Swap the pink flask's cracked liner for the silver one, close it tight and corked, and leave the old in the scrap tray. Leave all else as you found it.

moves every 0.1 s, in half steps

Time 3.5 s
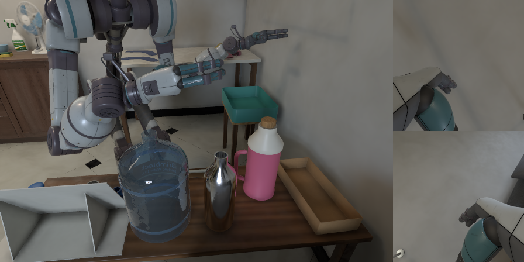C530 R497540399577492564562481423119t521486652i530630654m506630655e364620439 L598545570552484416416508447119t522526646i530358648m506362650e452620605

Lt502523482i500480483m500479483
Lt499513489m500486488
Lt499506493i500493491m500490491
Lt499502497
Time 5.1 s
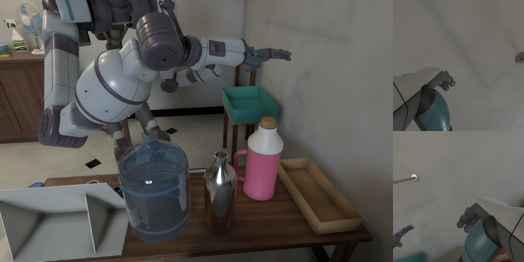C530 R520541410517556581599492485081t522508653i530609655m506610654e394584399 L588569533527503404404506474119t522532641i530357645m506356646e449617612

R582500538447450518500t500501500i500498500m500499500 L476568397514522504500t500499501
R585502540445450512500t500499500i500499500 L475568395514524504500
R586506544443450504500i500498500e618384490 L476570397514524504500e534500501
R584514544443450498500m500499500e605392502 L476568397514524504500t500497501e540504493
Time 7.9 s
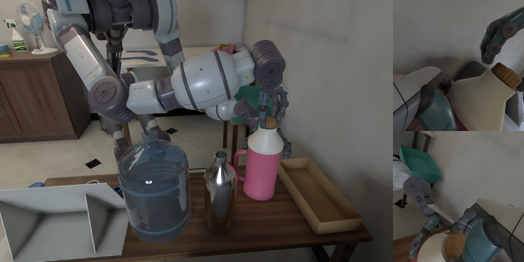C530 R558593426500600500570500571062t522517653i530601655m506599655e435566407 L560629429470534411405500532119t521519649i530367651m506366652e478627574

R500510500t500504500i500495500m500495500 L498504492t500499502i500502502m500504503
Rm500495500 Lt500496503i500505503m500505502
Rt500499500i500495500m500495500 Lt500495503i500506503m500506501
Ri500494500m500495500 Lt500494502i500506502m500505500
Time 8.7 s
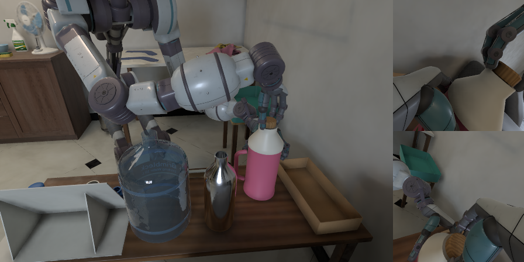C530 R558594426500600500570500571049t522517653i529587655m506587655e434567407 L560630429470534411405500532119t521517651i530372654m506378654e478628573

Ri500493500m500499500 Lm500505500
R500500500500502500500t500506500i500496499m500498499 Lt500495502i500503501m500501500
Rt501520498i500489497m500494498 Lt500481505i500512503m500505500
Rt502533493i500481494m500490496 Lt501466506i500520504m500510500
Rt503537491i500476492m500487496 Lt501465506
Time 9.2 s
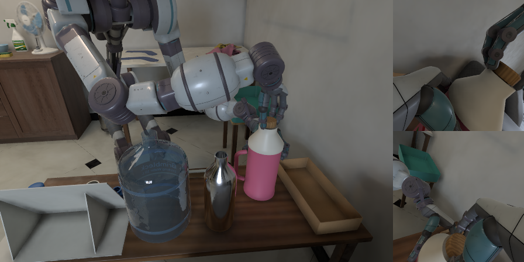C530 R558594426500600500571500570044t521521653i530585655m506585655e434567407 L560630429470534411405500532118t521515651i530376655m506379654e478628573

R498496501m501487495 L502504499m500511500
R498492501t505537491i499473491m501485495 L502506499t502469505m500512500
R498484501 L500506500501500502500i499518503
R500478500t506537491 L500506500t500470504m499512500
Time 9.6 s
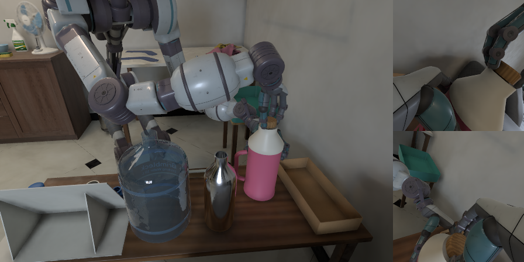C530 R558594426500600500571500570043t519522653i531585655m505585655e434567407 L560630429470534411405501532112t522511652i531377656m507380654e478628573

R500472500 Lt499469504m499512500
R500476500 Lt499468504i498518503
R500478500 Lt500467504m500513500
R502480499 L500504500t500466504i499519503
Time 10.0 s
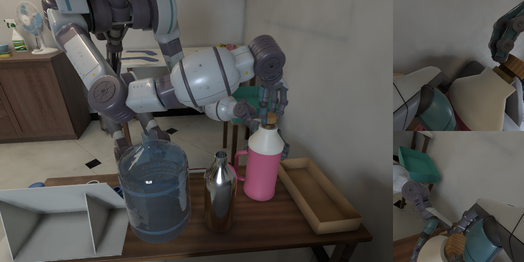C530 R558590426500600500571500570042t520521653i531584655m506583654e435565406 L560630429470534411405501532112t522511652i530377655m506380654e478628573

R502484499 L500502500t500465504i499520503m500514500
R500482500t506538490 L498500501t500464504i499521503
R498482501 L498500501
L498502501
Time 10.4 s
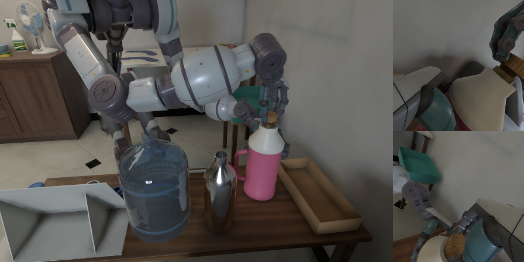C530 R558589426500600500571500571042t521521653i531585655m506583654e435565406 L560629429470534411405500532112t522511652i531378656m507380654e478628573

hold
hold
R500486500e500490494 L498510501
R500484500e500488494 L498512501
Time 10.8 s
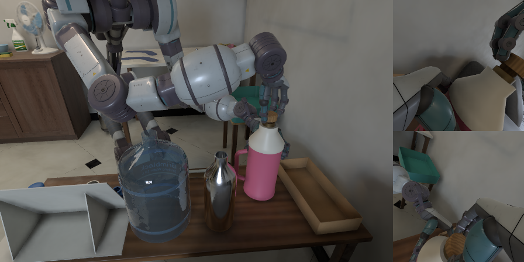C530 R558588426500600500571500571042t521521654i531585655m506583654e435564406 L560629429470534411405501532112t523511653i531378656m507380654e478628573

R500480500t503538490i499474492
R498478501 Lt497463504i498520503
R498478501 L499506502
R498480501 L499504502
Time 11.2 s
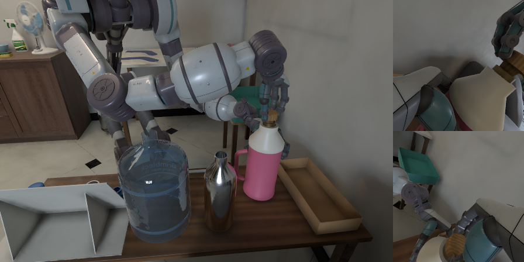C530 R558587426500600500571500570042t520521654i532584655m506583654e435563405 L560629429470534411405501532112t524511653i531378656m507381654e478628573

R500472500
Lt496464504
hold
hold
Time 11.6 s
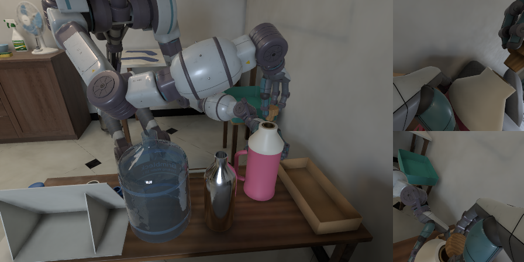C530 R558583426500600500571500571042t520521653i532584655m506583654e436562405 L560630429470534411405500532112t520511652i530378656m506380655e478627573

R498494501t504535491i498476492m501489496
R500482500t504530494i498480494m501490497
R498466501t503526495i498482495m500492498
R492462502499498498500t503523495i498484495
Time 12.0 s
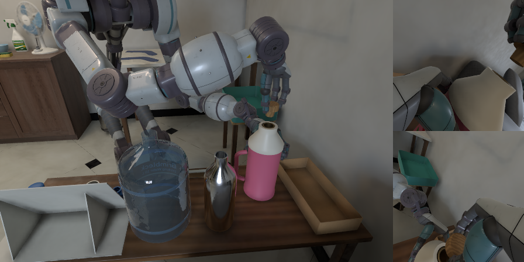C530 R558578426500600500571500571043t520521653i531584655m505583655e436560404 L560630429470534411405500532112t520511652i530378656m506380655e478628573

R470468511496498495500t503521496i498485496m500493498
R443482519495498491500t503520497i499486496m501494498
R416504527492498486500t502519497i499487497
R398522530491496482500m501495498e389564470
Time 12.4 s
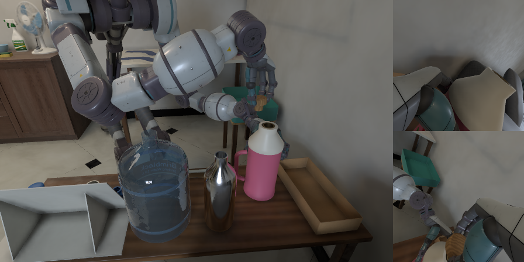C530 R545576430509599495570498572043t521520653i530584655m506583655e426564400 L560630429470534411405500532112t520511652i530378656m506380655e478628573

R387540533491496482500t501518497i499488497e374570477 Lt501464504
R384546532491496484500e370568484
R384552530492496486500t501517498e369562493
R383554526493496490500e368556499
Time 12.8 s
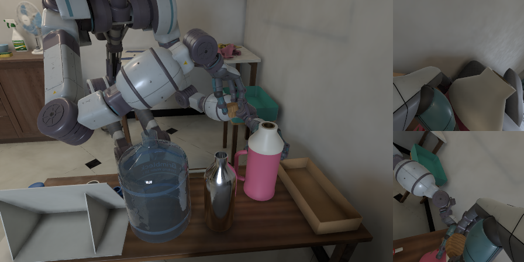C530 R522585436521597488567495574044t520520653i530584655m506583654e400578396 L560630429470534411405500532112t520511652i530378656m506380655e478628573

R384556524495496491500e368548504 Le494502493
R386556523495494491500i499489497e365542509
R387558521496494493500e365532510
R389558518496496495500e365522515
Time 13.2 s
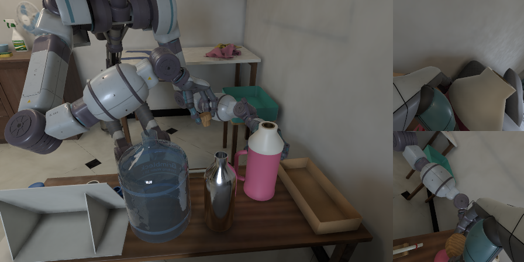C530 R499596440528595485565493576044t520520653i530584655m506583654e373587397 L560630429470534411405500532112t520511652i530378656m506380655e477628572

R390558516499496498500e363516517
R390558516500496500500e366504519
R389558514501496502500e366494521
R391560511501496504500e369484524 Lt502465504i499519503
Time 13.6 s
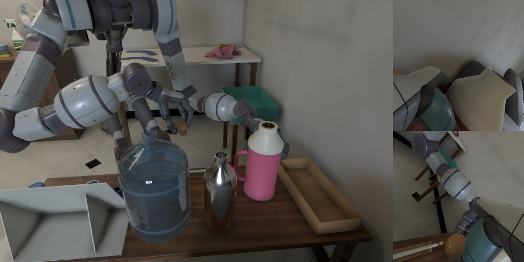C530 R476608443529594485563493578044t520520653i530584655m506583654e345588401 L560630429470534411405500532112t520511652i530378656m506380655e477628572

R390560509504494505500e374474525
R392560507504494507500e381464522
R392560507505496509500e389456520
R393562504505496511500e399450519
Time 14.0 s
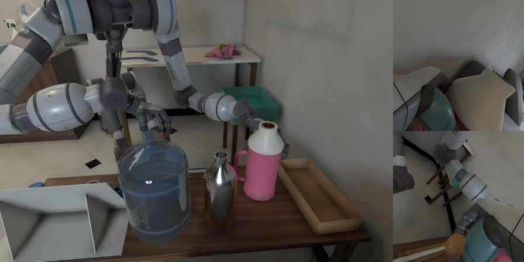C530 R453621444525596488560494579044t520520653i530584655m506583654e320581406 L560630429470534411405500532112t521511652i530378656m506380655e477628572

R392562503506494513500e409444518
R396562499506494515500e419442515
R398564499507496517500e431444514
R397566497509496518500e442450515
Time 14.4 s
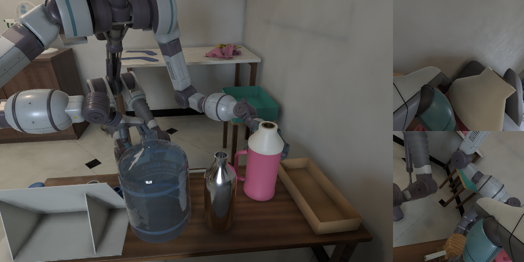C530 R431634444516598493558496581044t520520653i530584655m506583654e302569409 L560630429470534411405500532112t521511652i530378656m506380655e477628572

R398568495510494520500e451454512
R402572493508494521500e464462511
R415576494508494519500e478480511
R429580494507496517500e489498512
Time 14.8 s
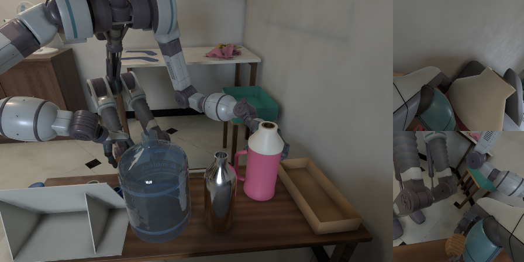C530 R412649443503600500555498583044t520520653i530584655m506583654e293561412 L560630429470534411405500532112t521511652i530378656m506380655e477628572

R457576494t500517498e503514510
R482564497501498504500e513526509 Lt503465504m499514500
R498548501e512526507
R500534500e512522507
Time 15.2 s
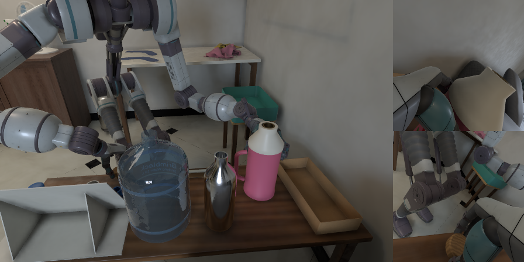C530 R408662443500600501554499584044t519520653i530584655m506583654e294565414 L560630429470534411405500532112t521511652i530378656m506380655e477628572

R500522500e511514503
R500514500e507508502
R500506500e505506503
Re504504499
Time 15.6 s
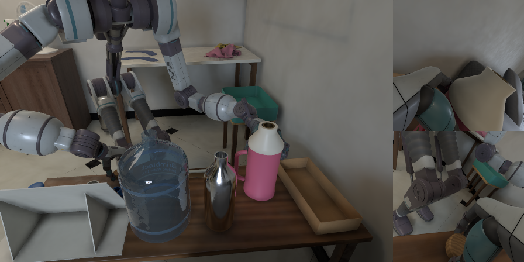C530 R408664443500600501554499584044t519520653i530584655m506583654e294567415 L560630429470534411405500532112t521511652i529378656m506380655e477628572

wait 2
R500502500
R500504500
R500506500
R500508500
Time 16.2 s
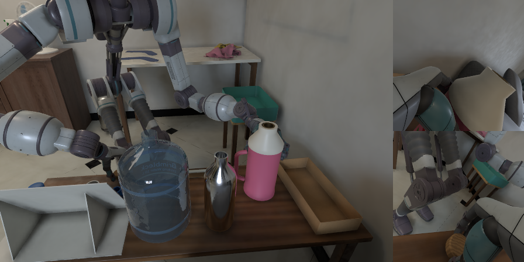C530 R408665442501600501554499584044t519520653i530584655m506583654e294567415 L560630429470534411405501532112t521511652i529378656m506380655e477628572

R500508500
R500508500
R500488500 L500500500500500500500
hold
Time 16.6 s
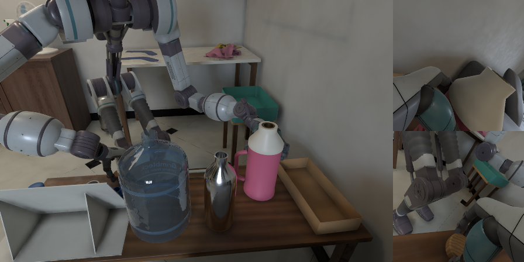C530 R407665443500600501554499584044t519520653i530584655m506583654e294567415 L560630429470534411405501532112t521511652i529378656m505380655e477628572

hold
hold
Rt502517498i500490498
hold
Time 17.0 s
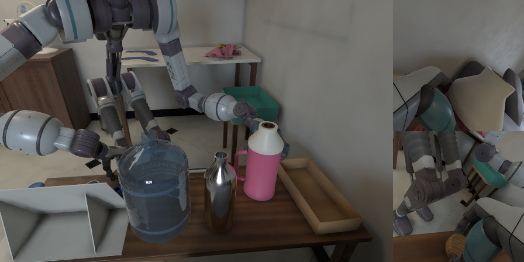C530 R408664443500600501554499584044t519520653i530584655m506583654e294567415 L560630429470534411405501532112t521511652i529378656m505380655e477628572

R500512500t502512498i500493498m500497499 Lt501466504
R500510500t500503500i499498500m500499500
R500504500t500499500i499500500m500501500
Ri499500500
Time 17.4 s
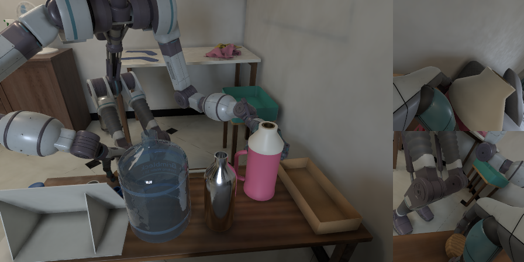C530 R408665443500600501554499584045t519519653i531585655m505584655e294567415 L560630429470534411405501532112t521511652i529378656m505380655e477628572

Rt500499500i500501500m500501500
Rm500501500
R500496500t500497500i500503500m500503500
R500480500t501495500i500509499m500509500
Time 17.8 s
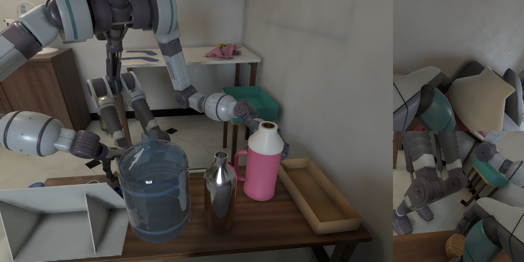C530 R408665443500600501554499584049t519517653i530587655m505586655e294567415 L560630429470534411405501532112t521511652i529378656m505380655e477628572

R502458499500502500500t501501500i500505499m500506500
R506428498500506500500t502501500i500506500m500506500
R513408496502510499500t501498500i500506500m500507500
R535396492503518495500t501494500i500509500m500509500
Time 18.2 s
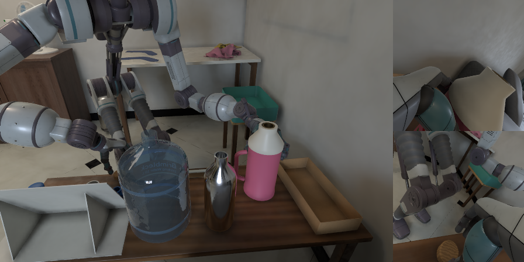C530 R409652442501600501557499582060t521515653i530595655m505595655e292561413 L560630429470534411405501532112t521511652i529378656m505380655e477628572

R557396489504526493500t501491500i500510500m500511500
R575402486505530490500t501490500i499511500m500511500
R583410486505532490500t500489500i499510500m500511500
R592416486503536489500t500493500
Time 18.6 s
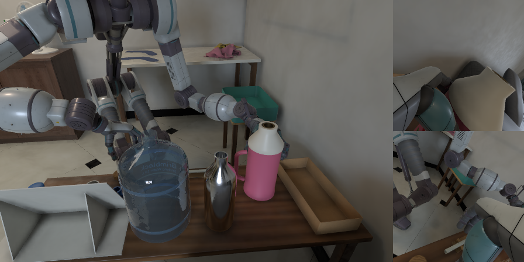C530 R423632440507600503572493569085t521503654i530609655m505609655e293559410 L560630429470534411405501532112t521511652i529378656m505380655e477628572

R597420488503538489500t500498500e535530485 Lt501466504i500519503m500515501
R600424487503540489500t500502500
R602428487501542489500
R605432488500544492500t500503500
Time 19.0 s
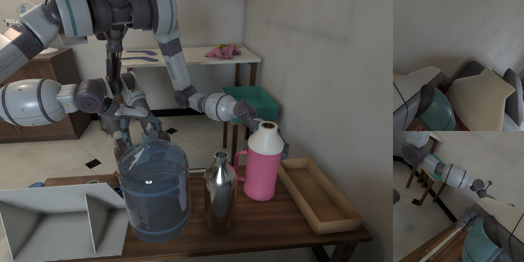C530 R443616437514599502588487546090t521502654i529611655m505612655e303568408 L560630429470534411405501532112t521511652i529378656m505380655e477628572

R607434487500548492500
R611436486498550494500
R611440488499554496500
R613444488497556497500
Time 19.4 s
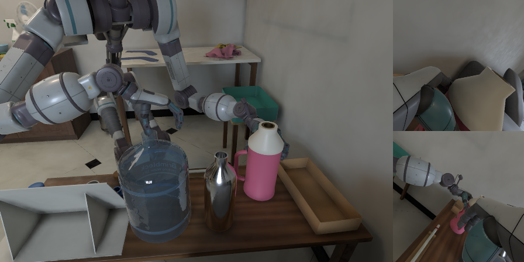C530 R466603435516599496598484513088t521504654i529612655m505612655e325587408 L560630429470534411405501532112t521511652i529378656m505380655e477628572

R611446488498558499500
R609450489498560501500
R609454489498562501500
R612458490499566502500e701510501
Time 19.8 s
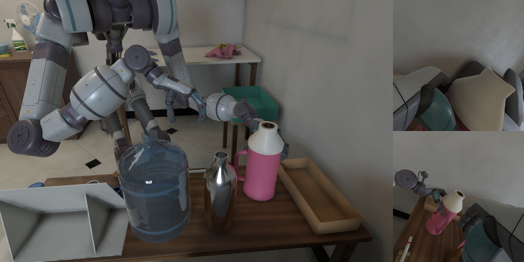C530 R488593432513599490595484472088t521504654i529612655m505612655e363602412 L560630429470534411405501532112t521511652i529378656m505380655e477628572

R614460491501570504500e698462473
R602464491501566504500e679452478
R583472492501558502500e651470510 Lt500467504
R563480496501548502500e616484526
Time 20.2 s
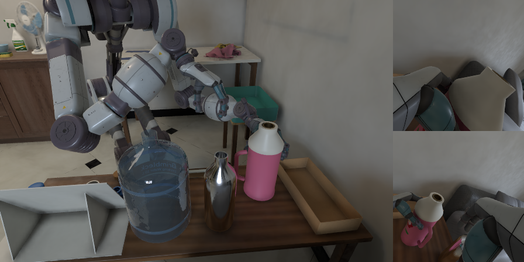C530 R508585430506599488572487432088t521504654i529612655m505612655e398596411 L560630429470534411405501532112t521511652i529378656m505380655e477628572

R551484497501538502500e589478518
R542490507500522500500e559438468
R531494507500512500500e533388413
R513498496501512502500e515354389
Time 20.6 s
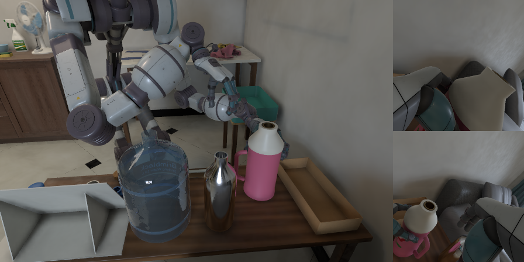C530 R516583431504599487559488420088t521504654i529612655m505613655e412584406 L560630429470534411405501532112t521511652i529378656m505380655e477628572

R504502486502514501500e512378419
R505502490502512501500e513430461
R512500499502510501500e519466488
R521496500502516501500e533440484
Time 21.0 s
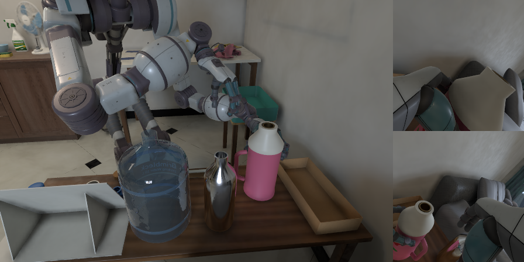C530 R518582429502599488550488414088t521504654i529612655m505613655e415567395 L560630429470534411405501532112t521511652i529378656m505380655e477628572

R529494498502524501500e548394473
R534490494504530501500e557374475
R540492494504536501500e567372488
R552492493506546500500e583364507
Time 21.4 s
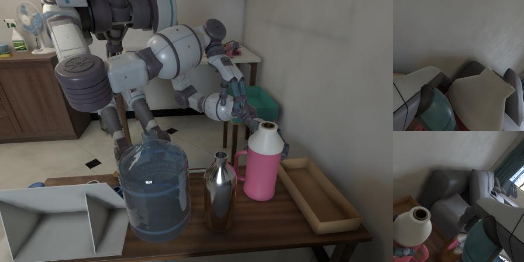C530 R525581429499599490532490406088t521504654i529612655m505612655e426544391 L560630429470534411405501532112t521511652i529378656m505380655e477628572

R560488491506556500500e593362527
R568488490506570498500e602370549
R574490491505582496500e611386574
R574496491505590496500e610410589
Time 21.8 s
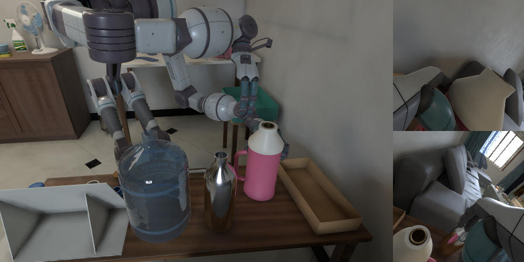C530 R538579427497600495484494402088t521504654i529612655m505613655e447518400 L560630429470534411405501532112t521511652i529378656m505380655e477628572

R570500490505590496500e599434594
R562508492503590495500e586462595
R556512492502590493500e580482595
R548520492501586496500e568498595
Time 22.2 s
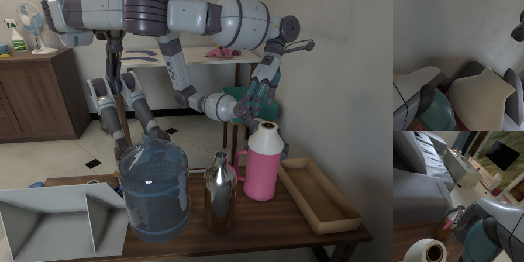C530 R552580426498600500427498432088t521504654i529612655m505613655e465508420 L560630429470534411405501532112t521511652i529378656m505380655e477628572

R538528493501580496500e561516588
R524532497499562496500e545526568
R512530497499540498500e525526543
R505518496499520498500
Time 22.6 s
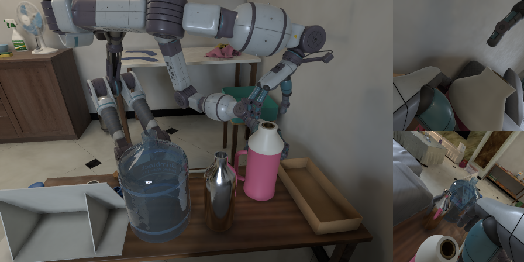C530 R557586426500600500404500471088t521504654i529612655m505613655e475513435 L560630429470534411405501532112t521511652i529378656m505380655e477628572

R501508498
hold
hold
R495520497t500499500m500499500
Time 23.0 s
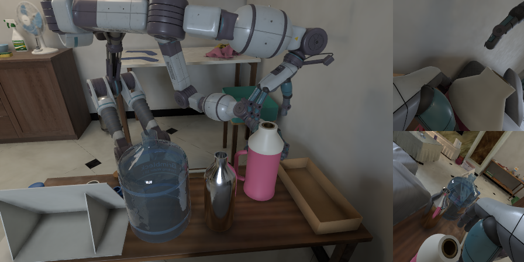C530 R558587426501600500403501474088t521504654i529612655m505613655e475514436 L560630429470534411405501532112t521511652i529378656m505380655e477628572

R491540497501498502500t500503500i500497500m500496500e493532492
R493552496t500504500i500496500m500495500e495544497
R498546499m500495500e499542502
R500536500t500504500i500496500m500495500e499530504
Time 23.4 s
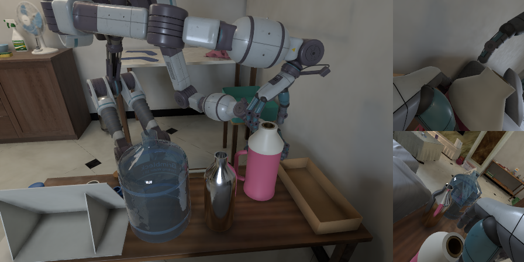C530 R556596425500600501404500473081t522507654i529608655m505608655e474521435 L560630429470534411405501532112t521511652i529378656m505380655e477628572

R500526500i500496500m500495500
Rt500503500i500496500m500495500
R500504500t500503500i501496500m500495500
Rt500504500i501496500m500495500
